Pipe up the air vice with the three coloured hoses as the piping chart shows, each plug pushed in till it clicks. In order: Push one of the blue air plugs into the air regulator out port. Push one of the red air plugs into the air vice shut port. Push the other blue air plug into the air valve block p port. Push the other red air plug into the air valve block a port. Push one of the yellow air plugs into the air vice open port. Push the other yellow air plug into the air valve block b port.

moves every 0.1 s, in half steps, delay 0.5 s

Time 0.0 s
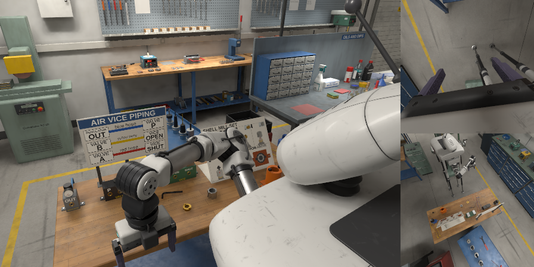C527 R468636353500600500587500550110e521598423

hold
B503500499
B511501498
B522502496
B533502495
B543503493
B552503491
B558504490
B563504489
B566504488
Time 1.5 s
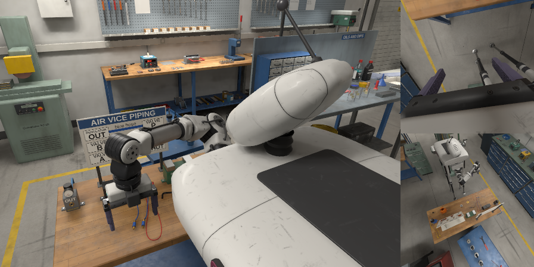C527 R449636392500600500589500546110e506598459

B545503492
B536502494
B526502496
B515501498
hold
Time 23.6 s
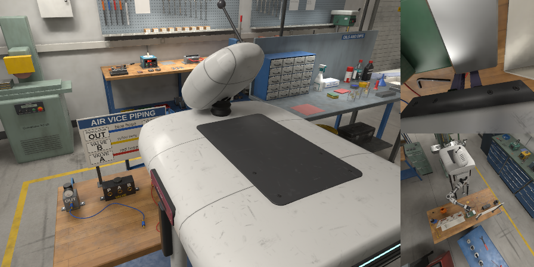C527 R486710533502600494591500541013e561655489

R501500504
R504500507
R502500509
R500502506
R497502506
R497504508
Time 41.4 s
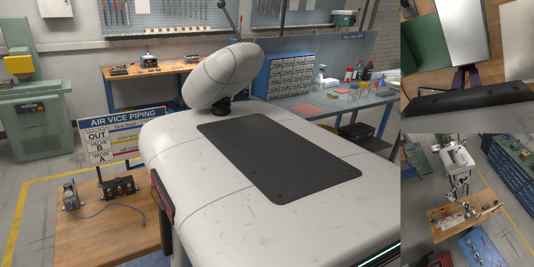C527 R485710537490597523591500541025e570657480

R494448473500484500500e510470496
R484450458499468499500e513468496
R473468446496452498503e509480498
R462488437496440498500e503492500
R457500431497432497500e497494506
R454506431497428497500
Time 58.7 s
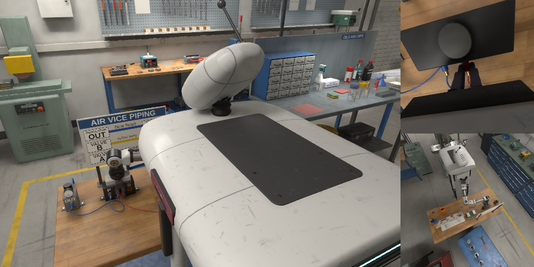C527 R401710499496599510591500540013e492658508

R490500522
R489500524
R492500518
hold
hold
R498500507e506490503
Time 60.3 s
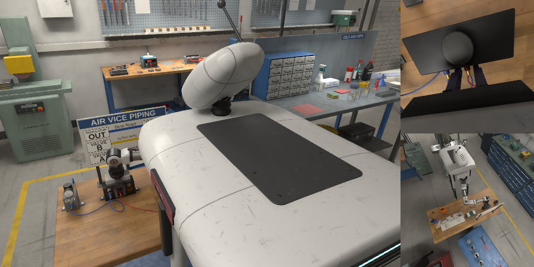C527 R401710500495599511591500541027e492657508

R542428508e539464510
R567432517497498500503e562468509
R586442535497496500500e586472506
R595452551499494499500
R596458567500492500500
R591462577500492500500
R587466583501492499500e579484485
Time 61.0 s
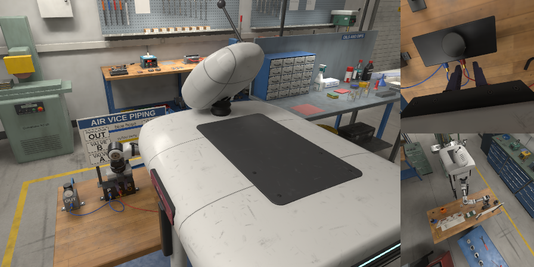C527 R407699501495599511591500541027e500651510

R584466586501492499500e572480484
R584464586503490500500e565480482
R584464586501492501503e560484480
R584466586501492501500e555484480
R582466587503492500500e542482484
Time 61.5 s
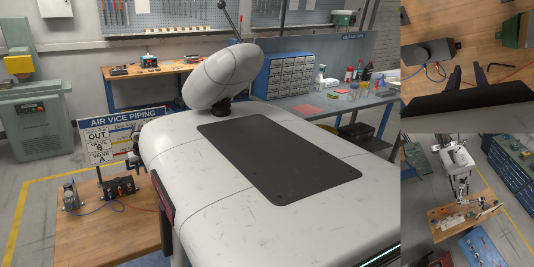C527 R431686517494599510588501547030e524647508

R582466587503492500500e533484486
R584468586503492500500e529480487
R586474586501494499500e526482487
R585476588503494500500e517484492
R586480586e513486494
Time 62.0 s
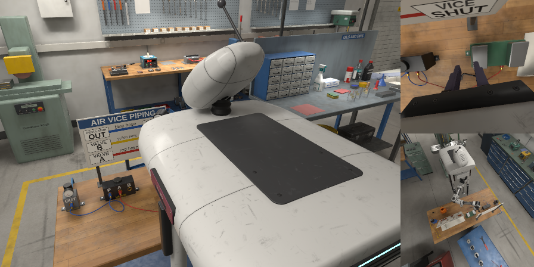C527 R454677541492599511584501554033e540643503

R591486585503496500500
R594492582504496502500
R595498581506498503500
R598502578506500503500e503490497
R597506574504500502500e494486503
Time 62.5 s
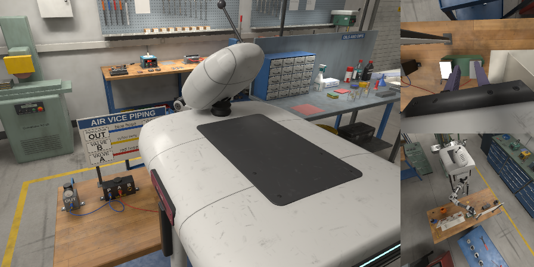C527 R476669564490599512580501559033e546638501

R596506570507498502500e491490505
R588508564507498502500e484490509
R574510552506500503500e483492508
R553508538504500502500
R530504521
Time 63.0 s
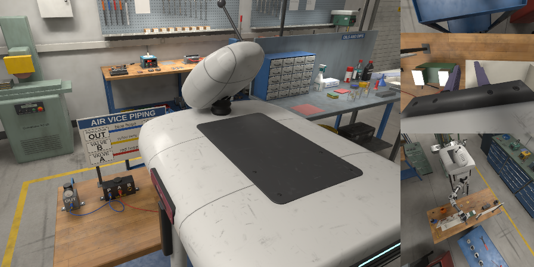C527 R504668588487598515579501561033e546636500

hold
hold
hold
hold
B500498500
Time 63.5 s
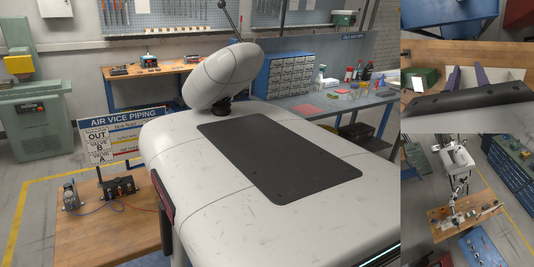C527 R521670600485597518578501562033e542634503

B500494500
B500489500
B500484499
B500480499
B500476499
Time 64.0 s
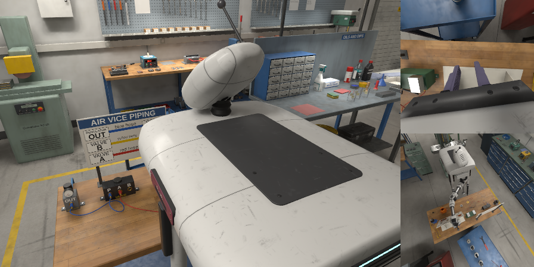C527 R521670600485597518578500562033e542634503

B500472500
B501469499
B501466499
B501463499
B500461499
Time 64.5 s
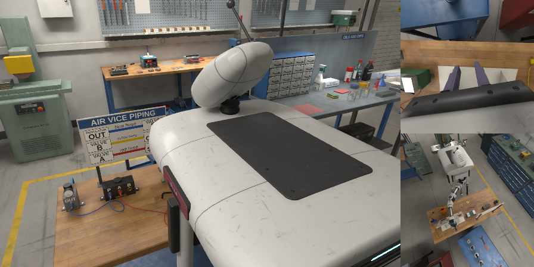C527 R530670604485597519579500562033e550634506

B500459499
B500457499
B501456499
B501456499
B501456499
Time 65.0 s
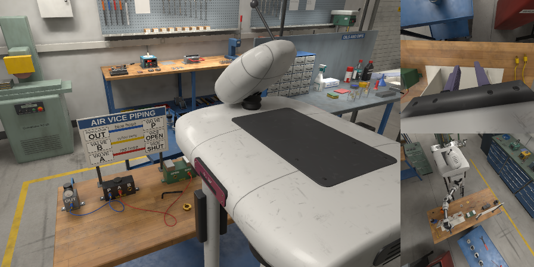C527 R547670612485597519579500562033e568634514

B500456499
B500457498
B501458498
B501460499
B501463499
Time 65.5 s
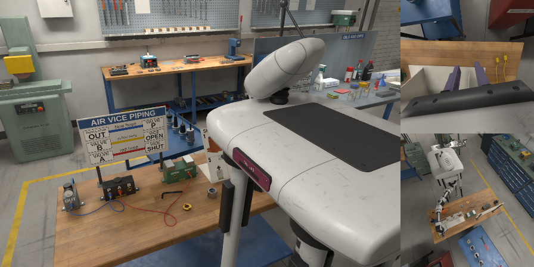C527 R570670622485597519579500561033e589634524

B500465499
B500468499
B500471500
B501475499
B501479499
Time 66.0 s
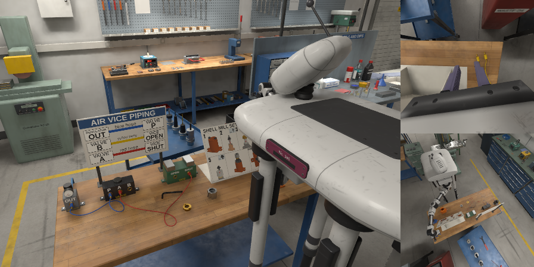C527 R591670631485597519579500561033e610634533

B500484500
B500488500
B500492500
hold
hold
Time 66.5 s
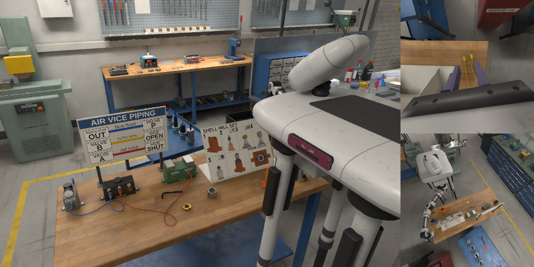C527 R605670637485597519580500561033e624634539

hold
hold
hold
hold
Re503488497
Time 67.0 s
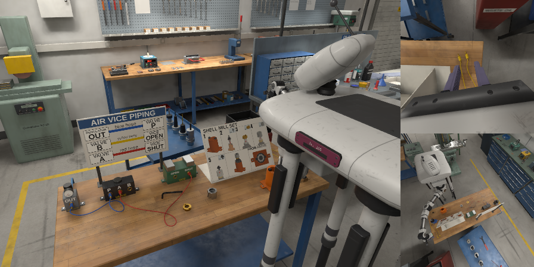C527 R608670639485597519579500561033e627634541

Re504478496
Re504470496
Re505468493
Re502468496
Re500470494
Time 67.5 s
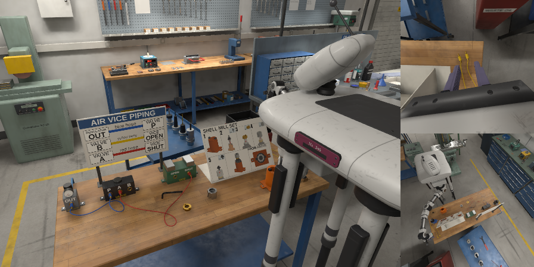C527 R608670639485597519579500561033e628633540

hold
hold
hold
R499526499499498499500
R496552498499496499500
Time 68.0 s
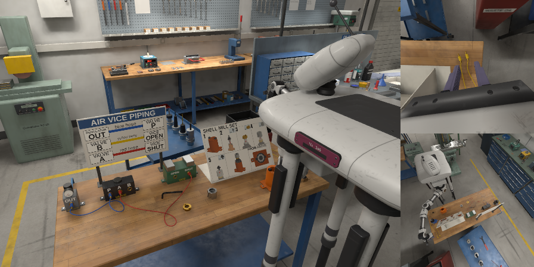C527 R608670639486597519579500561033e628625539

R493576498499494499500e507532502
R493588498497494497500e501536504
R492594497497492497500e497540508
R490590498497492497500
R493584498
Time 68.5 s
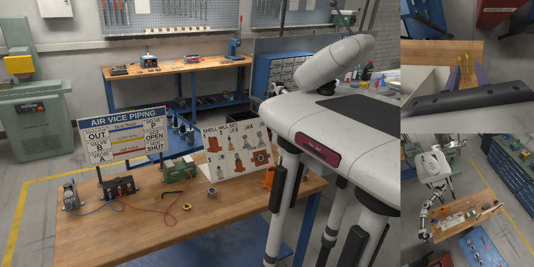C527 R608675638486597518579500562033e629627539

R496576498499496499500
R499566499
R499556499
R500540500
R500526500
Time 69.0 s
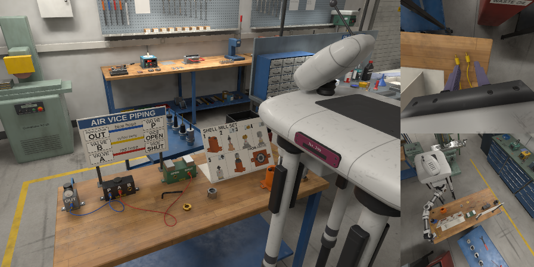C527 R606699638487598515575500566033e628638540

R500512500
R500504500
hold
hold
hold
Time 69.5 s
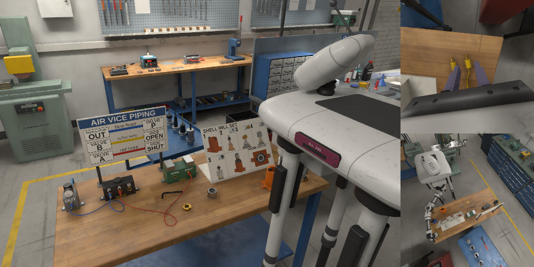C527 R606712638487598514574500567033e627645541

R501510499
R504522499499502501500
R504526499e494508503
R503524500
R504518499
R501514499
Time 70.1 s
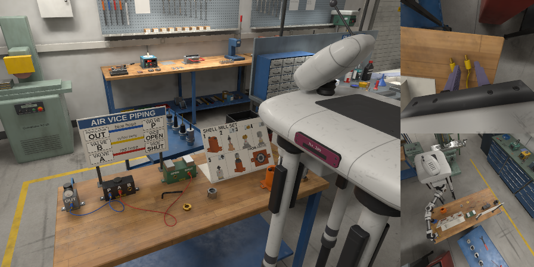C527 R606713638487598514574500567033e627646541

hold
R500506500500500500467
hold
hold
hold
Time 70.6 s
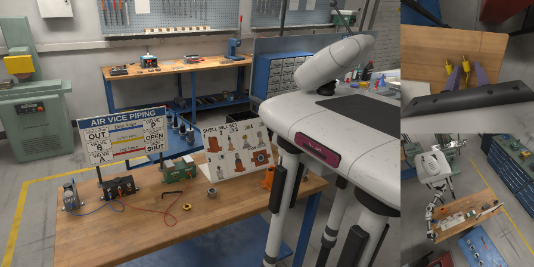C527 R607718637487598514575501567033e626648541

hold
hold
hold
hold
hold
hold
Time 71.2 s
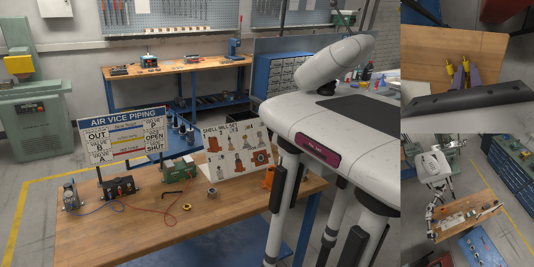C527 R606718637487598514575501567013e626648541

hold
Re499520499
Re499534496
Re497540494
R499506501e493540495
Re492534497
Re489534497
Re487534498
Re485532498
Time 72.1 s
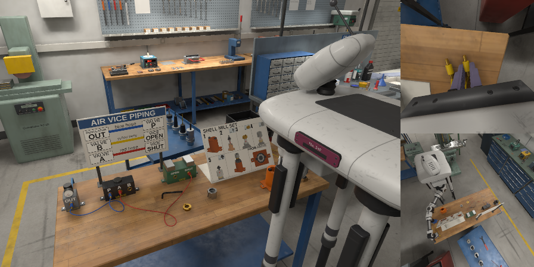C527 R607718637487598514575501567013e626653540

R497496500
R499474501
R501446501
R503422503501500501500
R501406501504500504500
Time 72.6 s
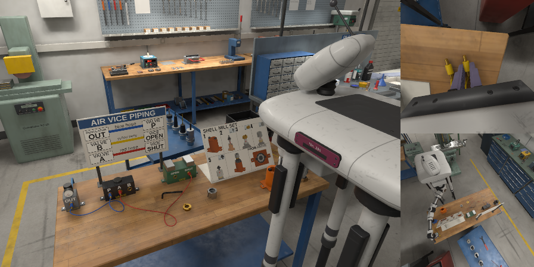C527 R607718637487598514575500567013e623661540

R503392500508502506500
R503382497511504509500
R504370496514504512500
R503364492518504516500
R503358492522506518500
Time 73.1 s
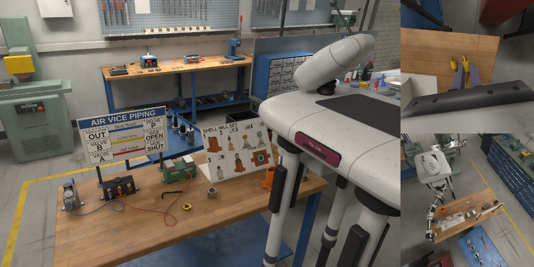C527 R607703638486598516575500567013e625657540

R503356492524508521500e541468479
R502352490527510521500
R501348489529510523500
R498350491530510521500
R496352493530512521500e521472484
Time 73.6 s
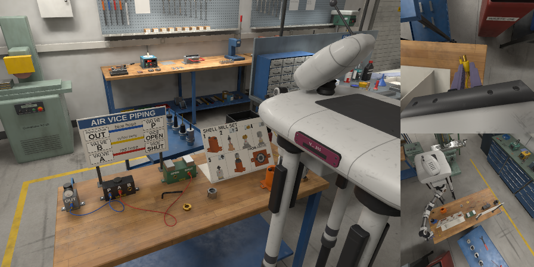C527 R608668636475592531578500563013e635649536

R495354491533512521500e520468487
R495352488534512520500
R499354487534512520500
R501356486533512519500
R504358480532510517500e508470490
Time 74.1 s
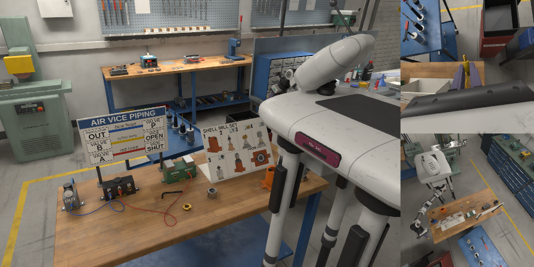C527 R608628634463574556584500555013e642641532

R507358475533510516500e511466488
R514358471533510516500e509462489
R517362465532508514500e508464488
R522364459531506513500
R521370451528504513500
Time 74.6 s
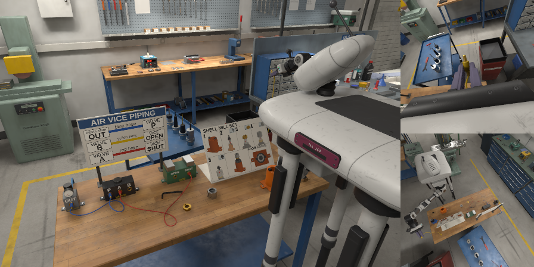C527 R608589629459547579589500546013e645633530

R517376444526500511500
R509386438525498510500e506468483
R500398432524496511500e509472483
R488412424521492511500
R470424416519488509500
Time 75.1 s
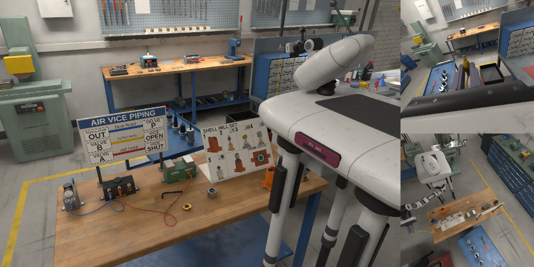C527 R613552619461517590592500540013e646622527

R455442411518486508500
R441458405514484506500
R430478402508482506500e504504496
R419494398506480503500e504508499
R413512398501480501500e503508500
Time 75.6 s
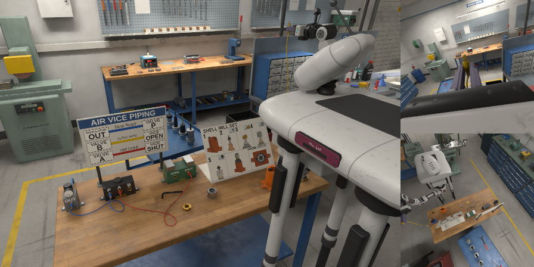C527 R611526600455495589589500545013e648616524

R409530396496482498500e501506501
R409548399490484492500e501502499
R408562402486484488500e502494496
R411578408482486484500e503492494
R412592412477490480500e502484493
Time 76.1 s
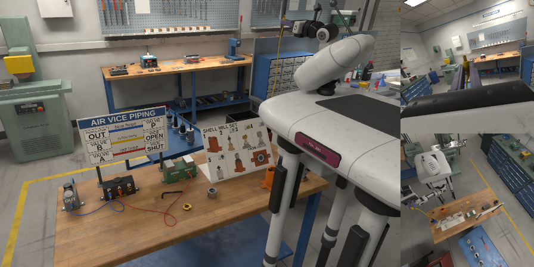C527 R590522570441486579580501560013e649617523

R413604417473492476500e499476493
R414612424471494475500e492468494
R414616432470498473500e487462498
R415620439470500473500e479456500
R413622446472502472500e470450503
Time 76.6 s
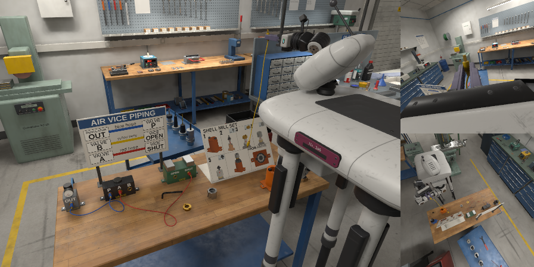C527 R568539547432503574574500568013e649616522

R413622455470502473500e453452516
R413622463470504473500e438450524
R412622472470506473500e431444519
R413622476470510476500e426444516
R415622477471510477500e399468540
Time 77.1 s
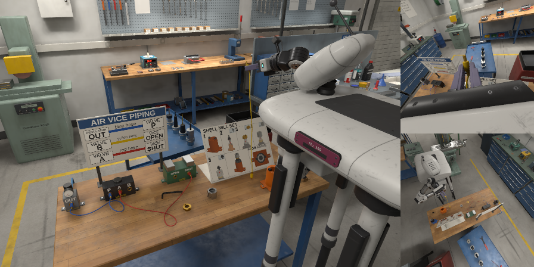C527 R546571529437538568573500568013e645605521

R414624483473510479500e372500565
R413626487471510480500e367518564
R416628487471512480500e370528553
R419630485473512482500e381528538
R421632485472512485500
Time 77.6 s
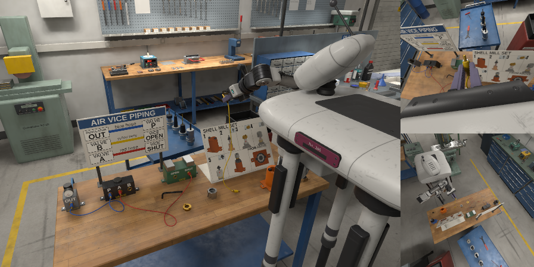C527 R523604521454568557578500562013e625593528

R423632486474512486500
R426632487475510487500
R430632488476510489500e411556516
R434626493478510490500e422562512
R438620497480508493500e433568510
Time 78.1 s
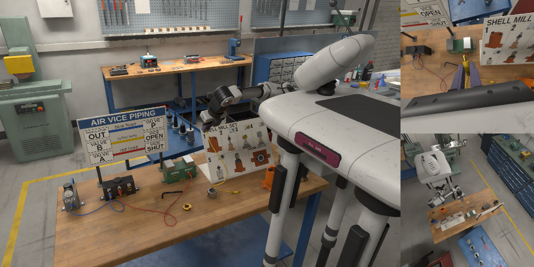C527 R501638517474587542585500553013e591599540

R443614503483506494500e444568507
R449604509487506495500e452564503
R455592516490506498500e460562501
R461582522494504500500e469550499
R468572527
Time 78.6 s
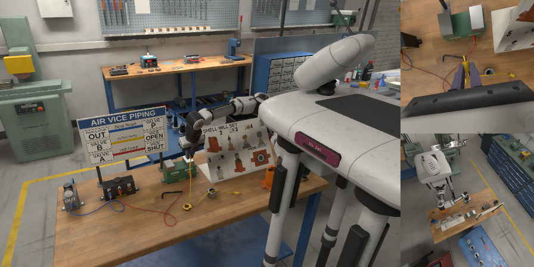C527 R482673514488596525590499544013e568614543

R473562527499500501500
R480552523
R488544516
R494536511
R497528506e497510500
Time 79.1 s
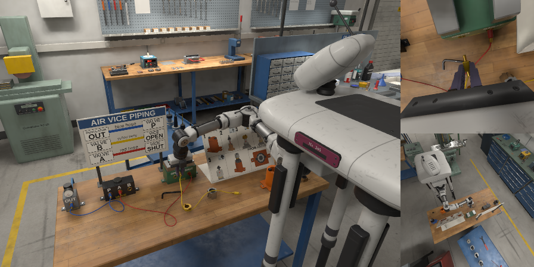C527 R471697518493598518591499541013e557628543

R499518501
R500508500
hold
hold
hold
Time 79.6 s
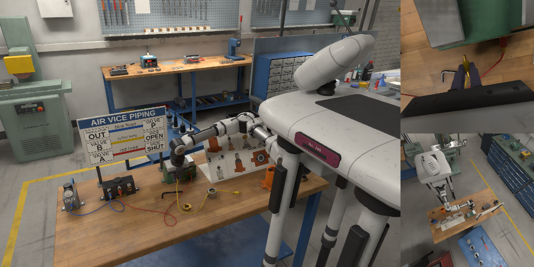C527 R468708522493598517591500540013e555635543

hold
R504500510
R505502520
R502502520
R498502515
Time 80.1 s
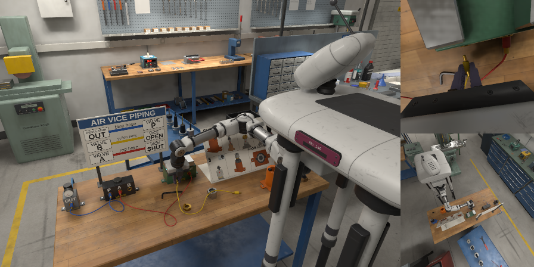C527 R468709522492598517591500540013e555635543

R495502513
R494502511
R495500513
R495500513
R495498513
hold
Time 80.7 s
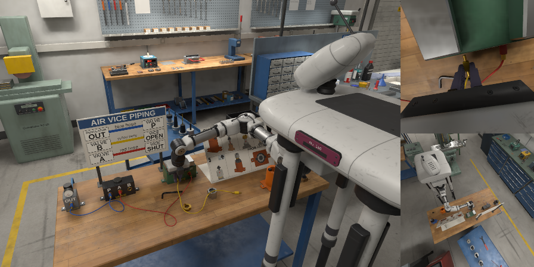C527 R468710526492598517591500540013e557636543

hold
hold
R497498511
R492498518
R490498522
